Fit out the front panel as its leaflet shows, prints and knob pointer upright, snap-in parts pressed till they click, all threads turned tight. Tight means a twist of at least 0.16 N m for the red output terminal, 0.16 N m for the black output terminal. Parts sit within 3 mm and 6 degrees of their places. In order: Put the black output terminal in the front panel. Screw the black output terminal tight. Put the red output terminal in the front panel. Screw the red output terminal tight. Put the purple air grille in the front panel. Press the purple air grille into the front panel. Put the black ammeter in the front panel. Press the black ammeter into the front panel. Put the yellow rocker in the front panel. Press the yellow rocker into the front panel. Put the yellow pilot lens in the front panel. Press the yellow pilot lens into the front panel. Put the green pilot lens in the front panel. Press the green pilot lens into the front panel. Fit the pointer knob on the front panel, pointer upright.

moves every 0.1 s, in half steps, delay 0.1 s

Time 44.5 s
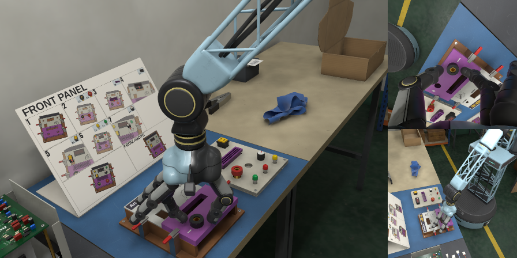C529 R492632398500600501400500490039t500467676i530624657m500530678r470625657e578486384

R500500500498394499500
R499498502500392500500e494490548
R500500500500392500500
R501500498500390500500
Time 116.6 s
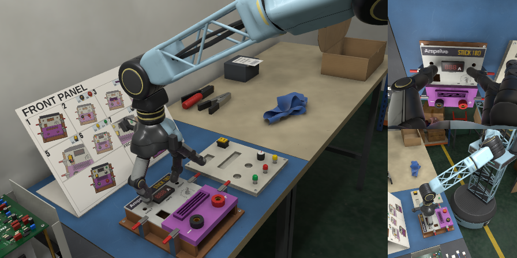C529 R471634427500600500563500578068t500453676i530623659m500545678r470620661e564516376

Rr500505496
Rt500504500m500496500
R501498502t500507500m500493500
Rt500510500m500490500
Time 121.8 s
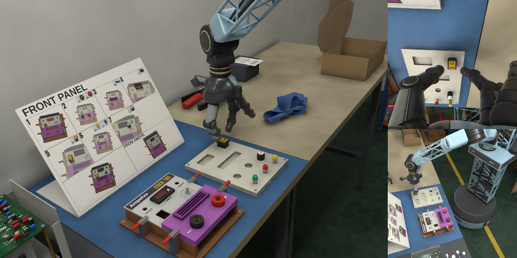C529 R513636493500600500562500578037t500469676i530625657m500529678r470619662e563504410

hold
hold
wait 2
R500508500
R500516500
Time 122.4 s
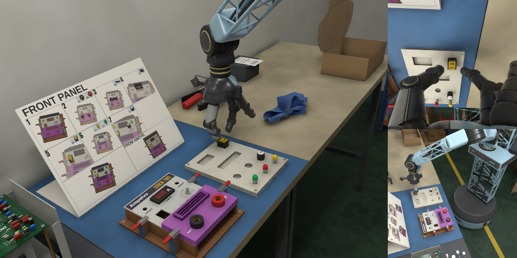C529 R513636493500600500562500578037t500469676i530625657m500529678r470619662e563504410

R500528500
R500530500
R502528501
R500520500502500501500
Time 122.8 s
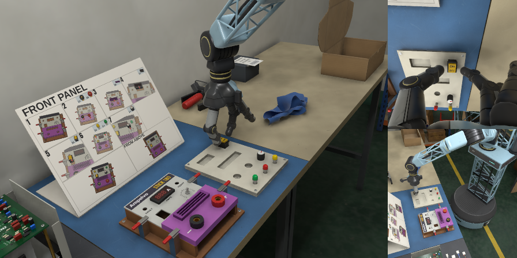C529 R513642493500600500562500578037t500469676i530625657m500529678r470619662e561507411

R500510500
hold
hold
hold
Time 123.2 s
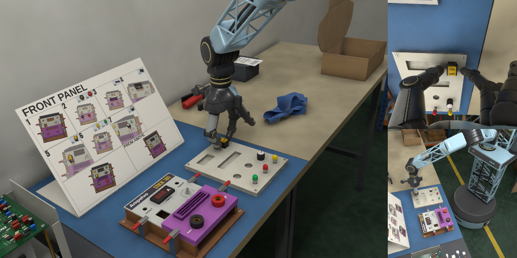C529 R513644493500600501562499578037t500469676i530625657m500529678r470619662e561508411

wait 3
Rt500505500m500496500
Rt500506500m500495500
Rt500506500m500495500
Rt500506500m500495500
Rt500506500m500495500
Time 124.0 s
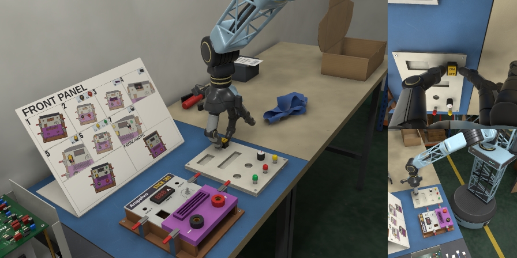C529 R513644493500600501562499578027t500474676i530625657m500525678r470619662e561508411

Rt500506500m500495500
Rt500502499m500498499
Rt500505498i500497503m500492497r500504496
Rt500509496i500493506m500485494r500501500
Rt500512495i500493506m500482493r500496503
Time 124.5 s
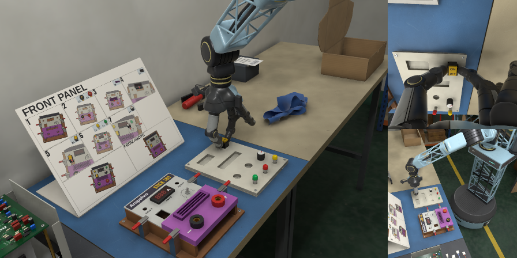C529 R513644493500600501562499578021t500477676i530624658m500522678r470619662e561508411

R500494500i500492506r500494505
R500484500i500492506m500482494r500492506
R501466498i500492506r500492505
R499448496i500492505r500493504
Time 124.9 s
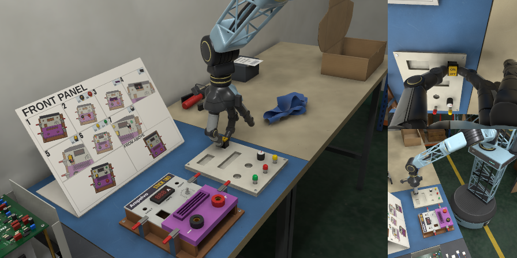C529 R513642493500600501562499578020t500478676i530614665m500522678r470612667e562505411

R491436479i500492505r500494504
R477434455i500492505m500482493r500492505e520470456
R464446424i500492505r500492504e518480439
R453470403i500492505r500496502e513494433
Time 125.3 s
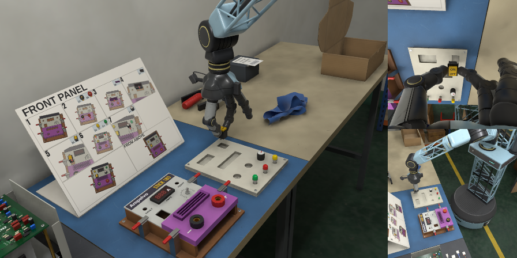C529 R510630487499600501562500578020t500478676i530605671m500521678r470604673e566499403

R451490396i500494503r500498501e509502434
R449500394r500496501e507510436
R450500392r500497501e508512438
R448500391i500498501r500497501e509514440
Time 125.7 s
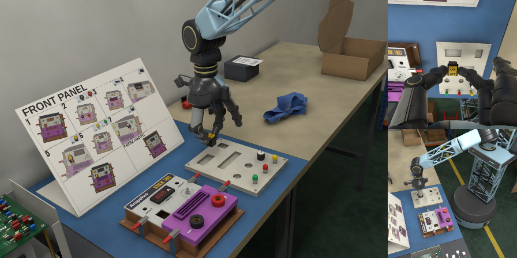C529 R500627467500600501562499578020t500478676i530598675m500521678r470598675e568500389

R448500391i500497501r500497501e508516444
R448500391e508518446
R450500392e507520448
R449500394e506522452
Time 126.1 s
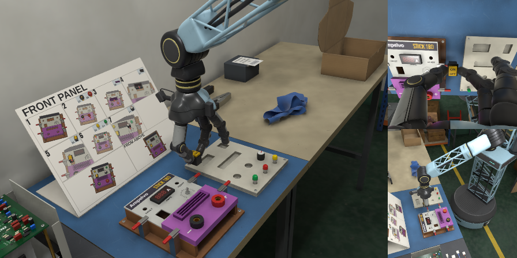C529 R490627445500600501563499578020t500478676i530595676m500521678r470595676e569504378

R447500393e505524456
R450502392e505528458
R452504399e503528464
R457510410e499530471
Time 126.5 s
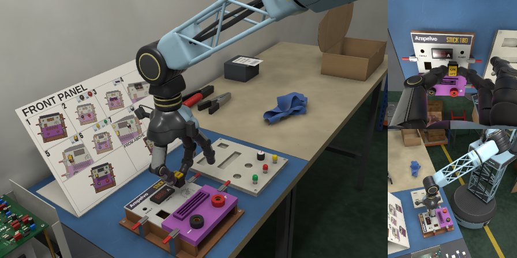C529 R479627423500600501563499578020t500478676i530595676m500521678r470594676e570510369

R466516433e497528479
R480522460e495524488
R492520483498500501500e495516497
R499512496e498506499
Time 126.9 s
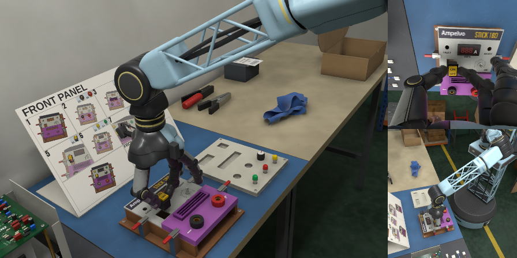C529 R473630412500600502562499578020t500478676i530594676m500521678r470594676e570514366

Re499500502
hold
hold
hold
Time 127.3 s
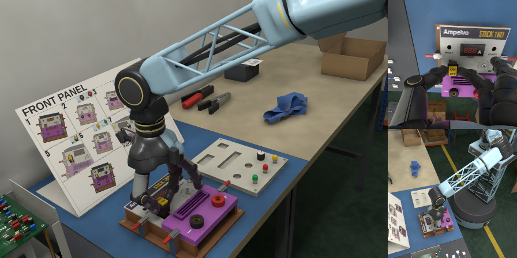C529 R473632411499600500562500578020t500478676i530595676m500521678r470594676e569515366

hold
Ri500508496r500508496
hold
Ri500508496
Ri500508496r500508496
Ri500507496r500507496
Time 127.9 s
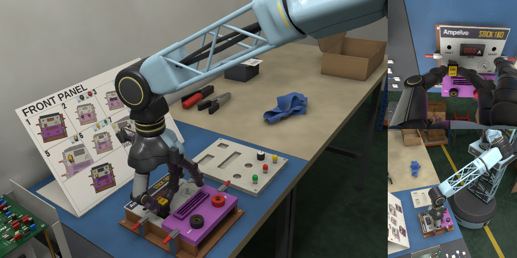C529 R473632411499600500562500578020t500478676i530602673m500521678r470601673e569515366

Ri500507496r500507496
Ri500507495r500507495
Ri500507495r500507495
hold
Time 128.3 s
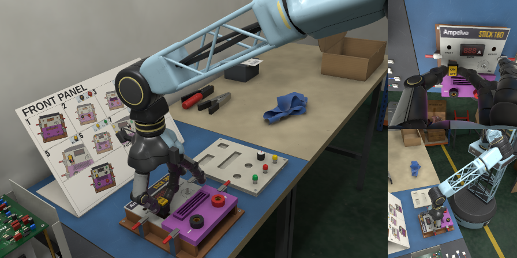C529 R473632411499600501562500578020t500478676i530611668m500521678r470610667e569515366

hold
R500502500
R499506498
R499510498
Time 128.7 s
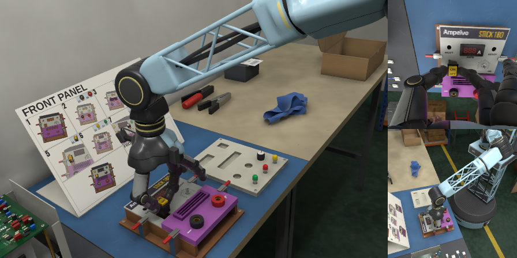C529 R473632411499600501562500578020t500478676i530614665m500521678r470614665e569515366

R500510500
R501510502
R501512502
R500512500
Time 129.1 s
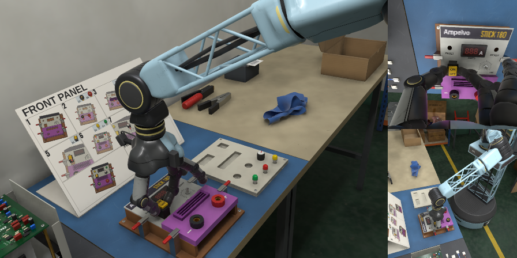C529 R473634411499600500562500578020t500478676i530614665m500521678r470614665e569516366

R500512500
R500508500
hold
hold
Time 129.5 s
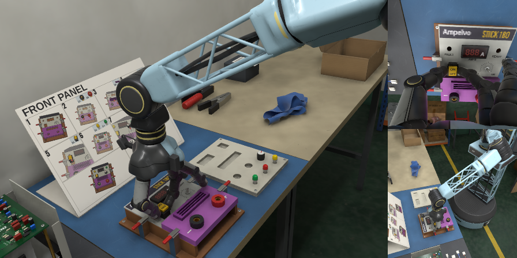C529 R473636411499600501562500578020t500478676i530614665m500521678r470614665e568517366

hold
Rt500505498i500503497m500491497r500503498
R500498500t500501500i500499500m500499500r500499500
Rt500499500i500499500m500501500r500499500
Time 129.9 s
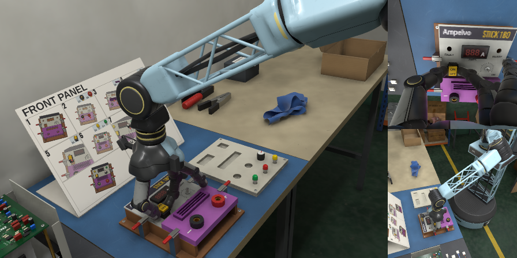C529 R473636411499600501562500578020t500478676i530615664m500522678r470615664e568517366

Ri500499501r500499501
Rt500499500m500500499
R500498500t500499500m500501500
R500496500t500494500m500504500
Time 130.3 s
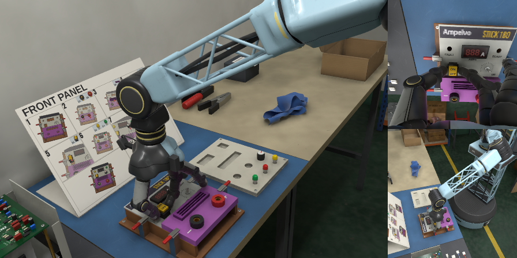C529 R473636411499600501562500578024t500476676i530615664m500524678r470614664e568517366

R500492500t500493500i500505497m500506500r500505497
R502486501t500495500i500507495m500504500r500508495
R502484501i500508494m500501500r500508494
R500488500r500505496
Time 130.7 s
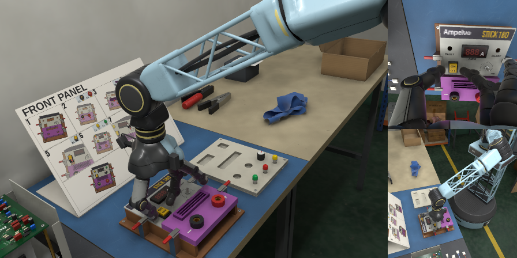C529 R473634410499600501562500578034t500471676i530619662m500528678r470619662e569516366

Ri500504497r500503497
hold
hold
R501498502503500497500t500502500m500498500
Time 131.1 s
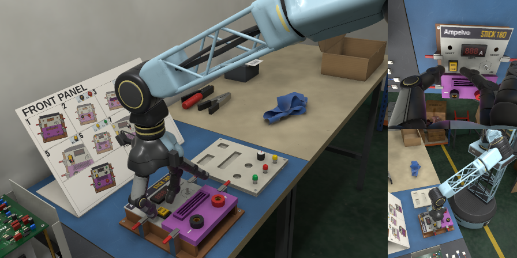C529 R473633410499600501562500578034t500470676i530625657m500528678r470622659e569516366

R501498502505500495500t500505500m500495500
hold
R500500500502500499500t500505500m500495500
Rt500505500m500495500r500503497
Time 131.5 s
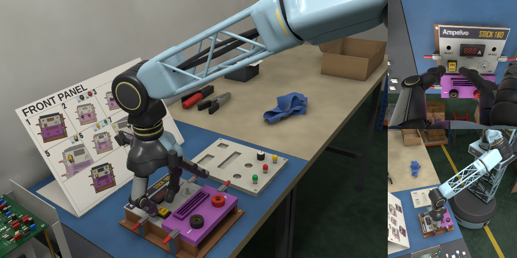C529 R473633411501600503562497578027t500474676i530624658m500524678r470622660e569517366

Rt500505500m500495500
Rt500505500m500495500
Rt500505500m500495500
R502504501t500505500m500495500
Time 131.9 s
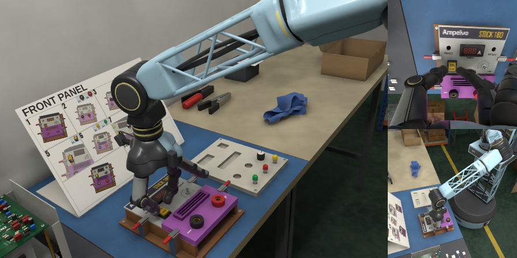C529 R473633411502600503562496578015t500480676i530624658m500518678r470621660e569517366

R502510501t500505500m500495500
R500514500t500505500m500495500
R500512500t500505500m500495500
R500510500t500505500m500495500
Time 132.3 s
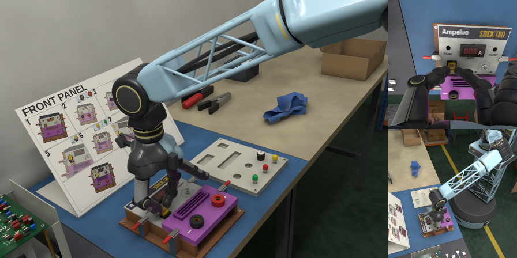C529 R473635411502600503562496578004t500485676i530624658m500513678r470621660e568518366

R500512500t500505500m500495500
R500516500t500503499m500496499
R500518500t500507497i500499501m500489496r500501499
Rt500511495i500495504m500482492r500497502
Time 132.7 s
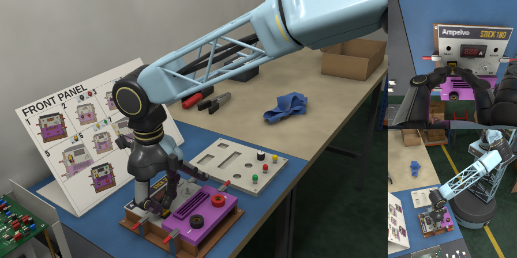C529 R473635411502600503562496578003t500486677i530624658m500512678r470621660e568519366

Rt500513494i500491508m500480491r500493505
R500516500i500491507r500493506
Ri500492506r500495503
Ri500492506r500498501
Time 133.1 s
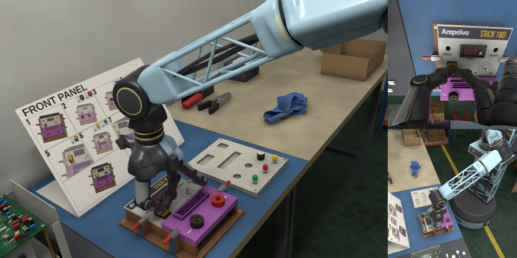C529 R473635411502600503562496578000t500490675i530616664m500511677r470611668e568519366

R498510499t500507497i500496503m500484494r500500499
R498502499t500498499i500504497m500495497r500507495
R502488501t500489501i500508494m500507500r500513490
R505470503t500485501i500509493m500512500r500514489
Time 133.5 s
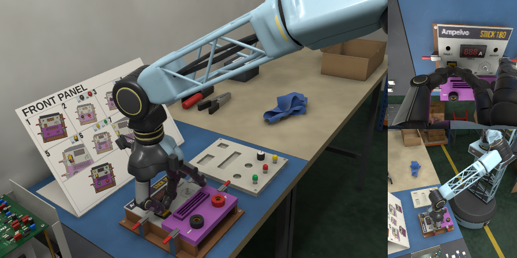C529 R473635411502600503562496578000t500490674i530612667m500510677r470613667e568518366

R521458516500498500500i500509493m500514501e514468493
R545464534t500492501m500509501
R565478550500496500500m500503501
R579488560500496500500i500505496
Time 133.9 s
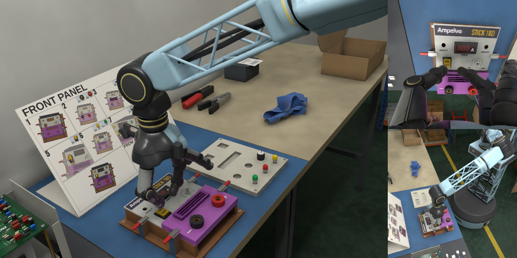C529 R477629414502600503562496579023t500477676i530620661m500523678r470624658e571512365

R586494566501496498500i500504496
R588500566502494499500e521456508
R588500566502494499500e520458509
R588500566502494499500e517460515
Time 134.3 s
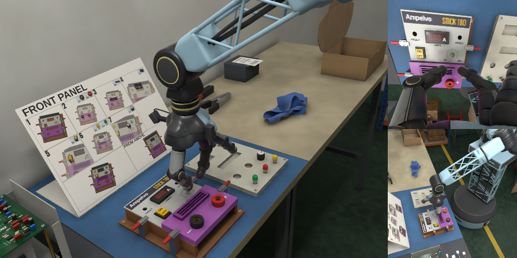C529 R496628428501600504558497581024t500476676i530624657m500523678r470624657e577499367

R588498568501494498500e515458522
R588500568501494498500
R588498566502494499500
R589498565502494499500
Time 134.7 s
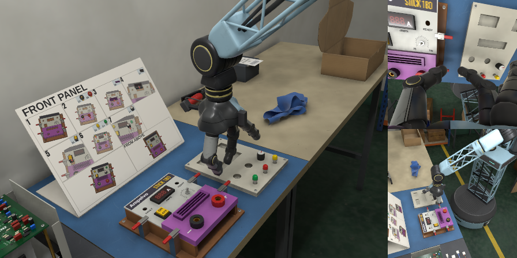C529 R514628441501600504555496584024t500476676i530625657m500523678r470624657e580490373

R588500566501494496500
R586500566501494496500
R586502566501496498500e506470539
R587506564502496499500
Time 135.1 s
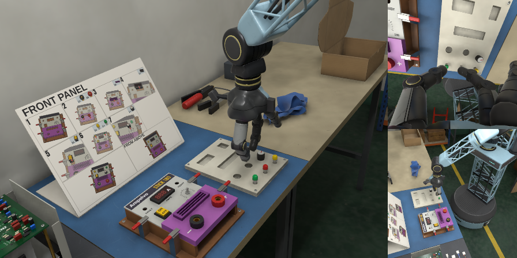C529 R529628453502600504551495586024t500476676i530625657m500523678r470624657e582484379

R577516560502496499500
R562532547501496498500
R541538531
R519536515501498498500
